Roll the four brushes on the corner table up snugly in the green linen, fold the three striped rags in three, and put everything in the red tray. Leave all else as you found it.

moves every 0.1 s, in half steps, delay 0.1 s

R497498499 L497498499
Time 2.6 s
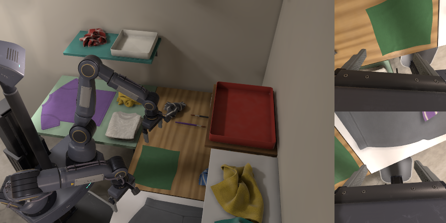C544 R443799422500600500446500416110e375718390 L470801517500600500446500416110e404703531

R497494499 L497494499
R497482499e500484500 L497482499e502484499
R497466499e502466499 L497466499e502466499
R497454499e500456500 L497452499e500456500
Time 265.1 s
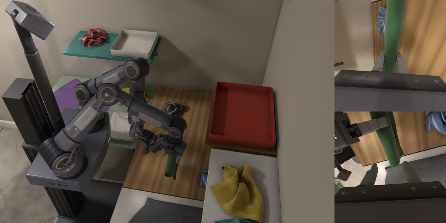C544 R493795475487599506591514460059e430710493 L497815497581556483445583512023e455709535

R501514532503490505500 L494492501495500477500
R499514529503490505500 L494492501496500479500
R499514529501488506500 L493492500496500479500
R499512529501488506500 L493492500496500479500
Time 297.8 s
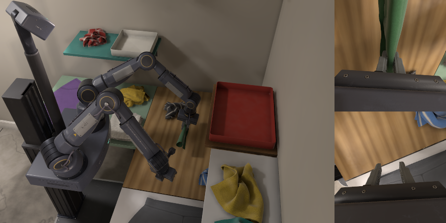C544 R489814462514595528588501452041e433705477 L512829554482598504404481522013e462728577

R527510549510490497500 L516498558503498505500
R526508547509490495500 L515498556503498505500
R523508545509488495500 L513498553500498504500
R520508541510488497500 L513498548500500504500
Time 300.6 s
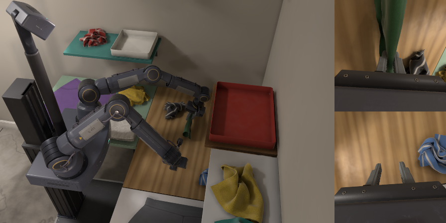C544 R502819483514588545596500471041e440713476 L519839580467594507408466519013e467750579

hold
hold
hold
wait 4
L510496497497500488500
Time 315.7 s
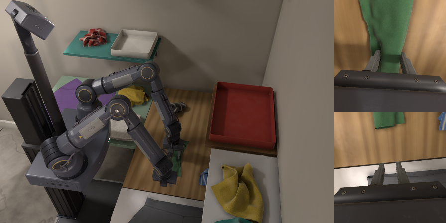C544 R487829461504597522598500479026e440715478 L496849517502600500402502520044e466727554

R497504499 L468500463
R497504499498500501500 L469500465
R497504499 L471500468
R498504501498500501497 L472500470e498500478
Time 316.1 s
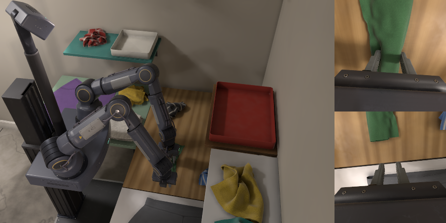C544 R487831461505598521598500479026e441715478 L489849509502600500402502520044e465726547

R498504501 L473500472e499502482
L478500476
R497500499 L486500485
hold
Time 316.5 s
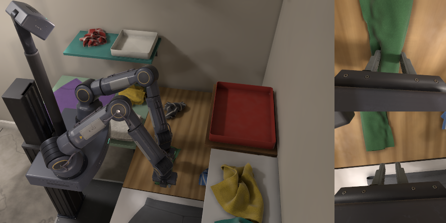C544 R487832461504598521598500479023e441716479 L484849503502600500402502520044e464725543

hold
hold
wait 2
R500500504497500499500 L500494500500500500503
R501502509 L500488500500500500505
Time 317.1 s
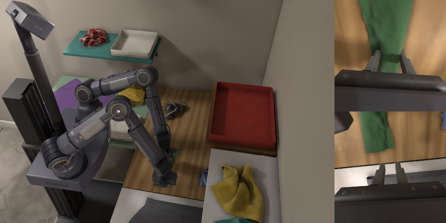C544 R487832461504598521598500479023e441716479 L483849502502600500402502520044e464725542

R502504511 L500482500
R503506512498500501500 L500478500500500500503
R505510516494500501500 L503474505
R505510520491500501497 L510472513501500502495
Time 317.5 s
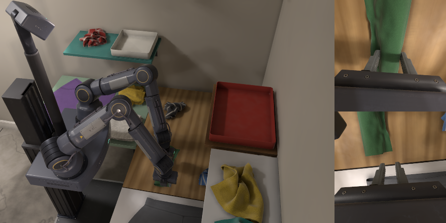C544 R488833463504598519598500479023e441717481 L484846502502600500402502520049e463723543

R505512523491500501500 L517474520
R505514523491500501500 L522480524499500503493
R506514522489500502500 L525488529
R507514524489500502500 L528496535501500502493
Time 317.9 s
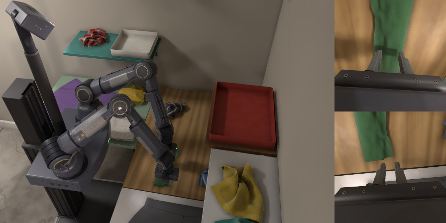C544 R489836468503599513598500479020e440721488 L487841506501600500402501521037e463720549

R506514525492500502500 L530500538
R506514525492500502500 L535500542500500500493
R504514521491500501500 L533500539
R502514520491500501500 L530502533
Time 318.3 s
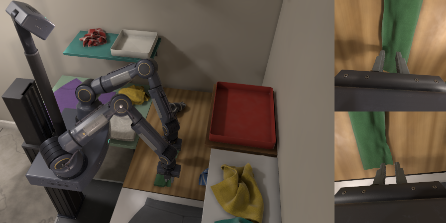C544 R491839473501600506598500479020e438727495 L494841514500600500402500521023e464722555

R501516513494500501500 L520506525
R502516511 L517510520502500499495
R501514509498500501500 L513514513
R500512507497500499500 L512514512
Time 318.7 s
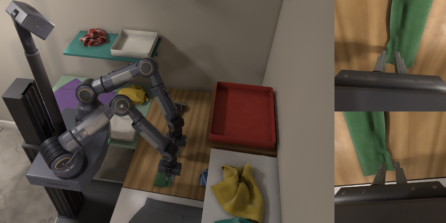C544 R492842476500600501598500479020e438732499 L499842520500600500402500521018e465725560

L506508506
hold
hold
hold
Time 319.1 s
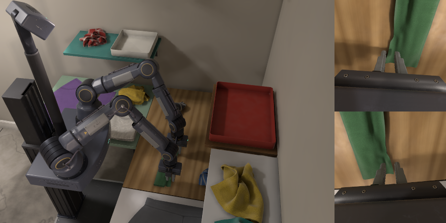C544 R492844477500600500598500479020e437734501 L501844522500600500402500521018e465727560

R497506499501500502500 L497506499
R497514499502500503500 L497514499499500503500
R497520499500500504500 L497518499500500504500
R497518499500500504500 L497516499501500506500
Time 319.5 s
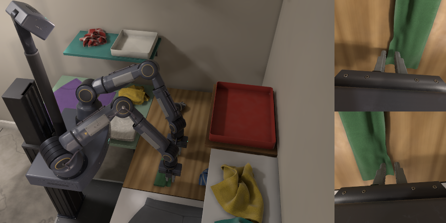C544 R492846477498600500598502479020e438735500 L501846522499600500402499521018e466728560

R497512499 L499510498
R497506499 L497508499
R497504499 L497504499
R497504499 L498504501
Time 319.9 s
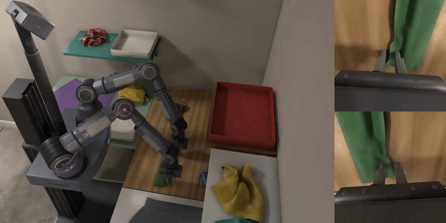C544 R492849477497600500598503479020e439738500 L501849522496600501402496521018e467731559

hold
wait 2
R497502499500500500496 L499502498500500500496
hold
hold
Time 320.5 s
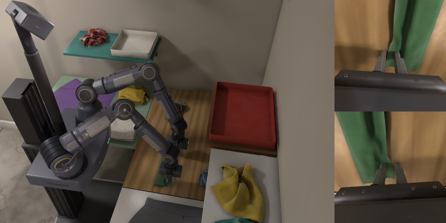C544 R492849477497600500598503479020e439738499 L501849522496600501402496521018e467732560

L497502499500500500496
R499502498500500500496
L498502501500500500497
R499502498500500500497
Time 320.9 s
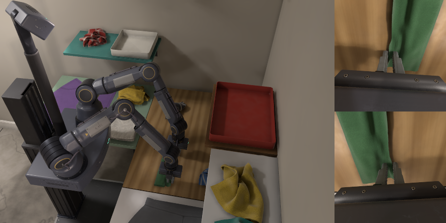C544 R492849478496600501598504479012e440738499 L501849522496600501402496521006e467732560

L500502500501500497497
R499502498500500500497
L497502499500500500500
hold
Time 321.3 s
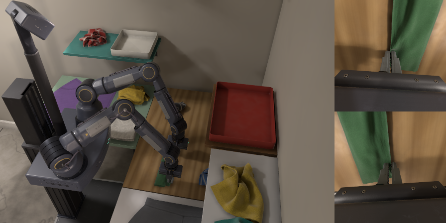C544 R492849478496600501598504479006e440738499 L501849522497600501402497521002e467731559

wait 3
R496498498 L497498499
R496494498 L497494499
R497488499 L497488499
R497482499 L496480500
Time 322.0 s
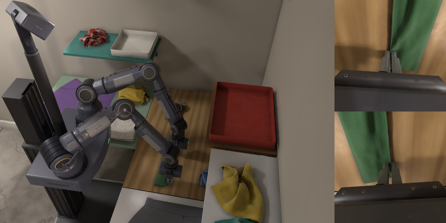C544 R491849477496600501598504479006e439738499 L501849522496600501402496521002e467731560

R493470500 L493468500
R489458502 L488460500
R485454502501500497500 L487456501
R483458503 L483458503501500497500
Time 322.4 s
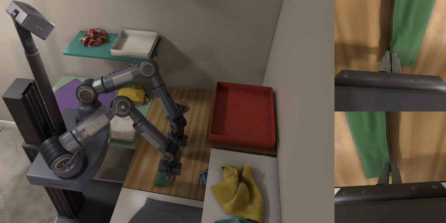C544 R490843478496600501598504479006e437733500 L500843522497600500402497521002e465726561

R480462502499500498500 L480462502
R478464502499500498500 L479464504499500498500
R476468503499500498500 L476468503499500498500
R474472504499500498500 L473470505501500497500
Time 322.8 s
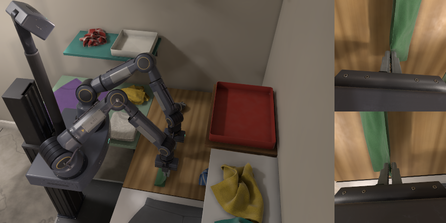C544 R487834478498600500598502479006e432725502 L496835523498600500402498521002e461719563

R471476506499500498500 L470474504501500497500
R468480505501500497500 L469480507
R468484505 L468484505
R468488505 L468488505
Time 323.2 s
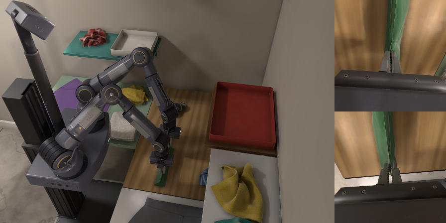C544 R481829480500600500598500479006e427719505 L490829524500600500402500521002e457712564

R468492505 L468492505
R471494506 L473494505
R480496502 L480496502
hold
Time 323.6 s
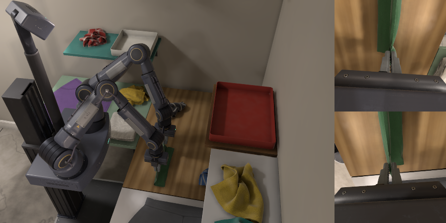C544 R475828481500600500598500479006e423716506 L484828526500600500402500521002e455708565

hold
hold
hold
hold
R501494497 L501494497499500498500
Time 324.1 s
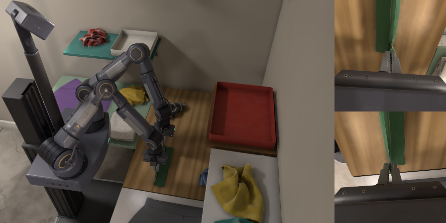C544 R474827481500600500598500479006e422715506 L483828526500600500402499521002e454708565

R505490497 L505490497
R506488499 L505486497
R505488497 L505488497
R505488497 L505488497
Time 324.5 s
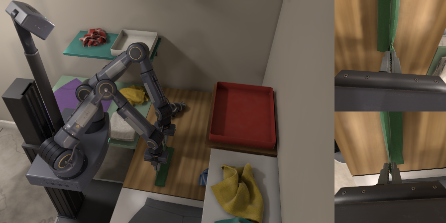C544 R475826481500600500598500479006e422715506 L485826525500600500402500521002e454707565

R505490497 L505490497
R505492497 L505490497
R505492497 L506490499
R503494498
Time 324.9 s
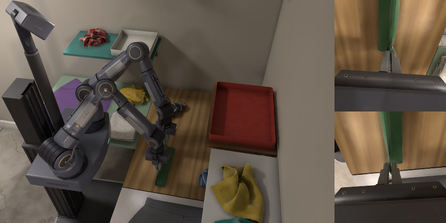C544 R477824480500600500598500479006e422715506 L486824525500600500402500521002e453707566

hold
hold
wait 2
R482502501 L484502500
R468504505e488488503 L470504504
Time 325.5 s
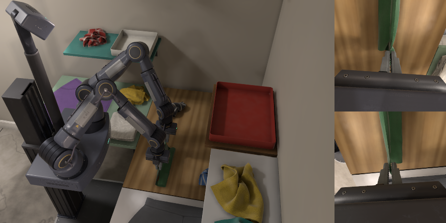C544 R477823480500600500598500479006e422715505 L486823525500600500402500521002e453706566

R460506508e483486503 L460504508
R458508507e483490506 L456508508
R454514509e483494510 L453514507
R453520507e487496510 L454520509
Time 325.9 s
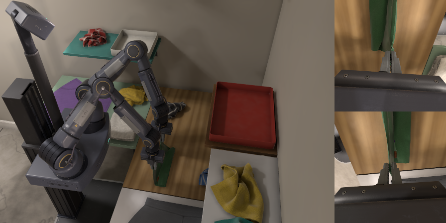C544 R470825482500600500598500479006e419712506 L479825526500600500402500521002e451704566

R455526506e492500507 L456526508e506504494
R458530507e497504507 L458530507
R464532506e502506503 L462532507
R466534506 L466534506
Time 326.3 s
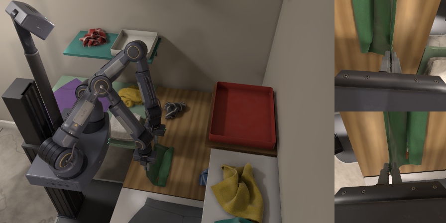C544 R461830484500600500598500479006e417712508 L470831528500600500402500521002e452704564

R473536505 L473536505
R476538503 L476536503
R482538501 L482538501
R487540501 L487540501
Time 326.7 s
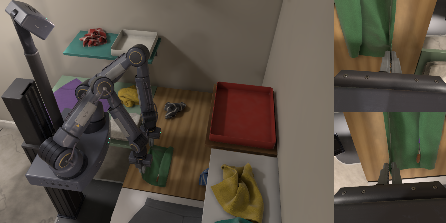C544 R455838485500600500598500479006e419714509 L464838530500600500402500521002e455707558

R491538501 L491538501
R494532501 L494532501
R496518500 L496518500
R497506499
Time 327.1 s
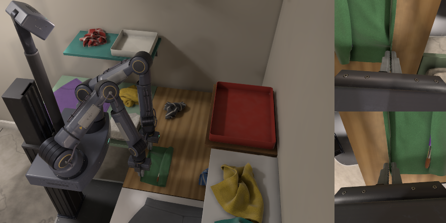C544 R453846486500600500598500479006e423719508 L462847530500600500402500521002e458712550

hold
hold
R499500498500500500504 L499498498500500500508
hold
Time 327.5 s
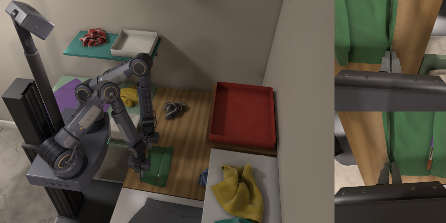C544 R453847486500600500598500479006e424720508 L462847530500600500402500521002e459713549

hold
hold
hold
hold
R497498499500500500510 L497500499500500500510
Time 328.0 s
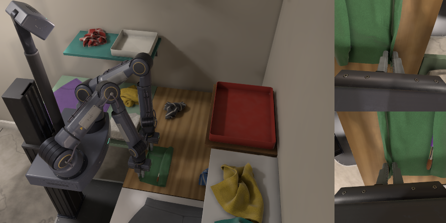C544 R453847486500600500598500479010e424720508 L462847530500600500402500521010e459713549

hold
hold
hold
R499492498 L499492498
R502480499 L499480498
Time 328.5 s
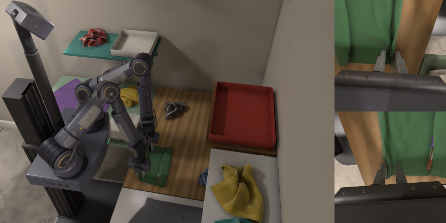C544 R453847486500600500598500479020e424720508 L462848530500600500402500521020e459713549

R502472499499500498505 L500472500502500499505
R499472498 L500470500
R499476498 L499476498
L499488498
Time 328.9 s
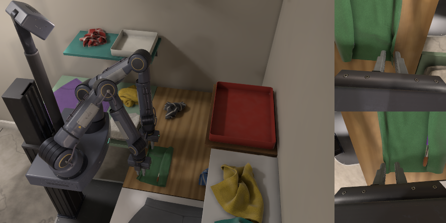C544 R453843485500600500598500479020e420717509 L463843530500600500402500521020e457709553

hold
hold
hold
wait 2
R513492506500500500508 L508492486500500500508
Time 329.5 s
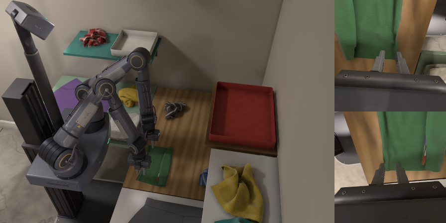C544 R454841485500600500598500479025e420716509 L463841530500600500402500521025e456708554

R529486513500500500517 L521486473500500500517
R541482517 L530482465
R544482518500500500525 L531482462500500500525
R546484514 L535484465
